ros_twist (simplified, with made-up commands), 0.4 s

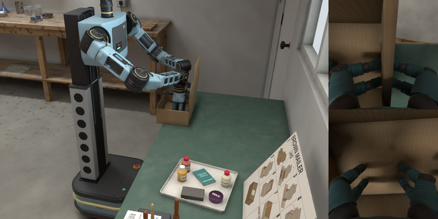R 449 -20 777, 0 0 -100, 1 100 0, 65, tips 18 -43 131, 19 39 131, -19 43 131, -19 -42 130. L 428 133 782, -5 5 -100, -3 100 5, 3, tips 19 12 106, 19 -8 104, -19 -8 104, -19 11 106. Base. Camera 767 -1582 1619, -22 86 -46, 97 25 1

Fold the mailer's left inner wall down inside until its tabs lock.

right_twist: {linear: {x: 0.000, y: 0.000, z: 0.000}, angular: {x: 0.00, y: 0.00, z: 0.00}}
right_gripper: {position: 0.072}
right_thumb: {thumb_x: 0.000, thumb_y: 0.000, thumb_z: 0.000}
right_index: {index_x: 0.000, index_y: 0.000, index_z: 0.000}
right_middle: {middle_x: 0.000, middle_y: 0.000, middle_z: 0.000}
right_ring: {ring_x: 0.000, ring_y: 0.000, ring_z: 0.000}
left_twist: {linear: {x: 0.001, y: 0.019, z: -0.004}, angular: {x: 0.11, y: 0.00, z: 0.00}}
left_gripper: {position: 0.000}
left_thumb: {thumb_x: 0.000, thumb_y: 0.000, thumb_z: 0.000}
left_index: {index_x: 0.000, index_y: 0.003, index_z: -0.003}
left_middle: {middle_x: 0.000, middle_y: 0.001, middle_z: -0.002}
left_ring: {ring_x: 0.000, ring_y: -0.001, ring_z: -0.005}
cmd_vel: {linear: {x: 0.000, y: 0.000}, angular: {z: 0.000}}
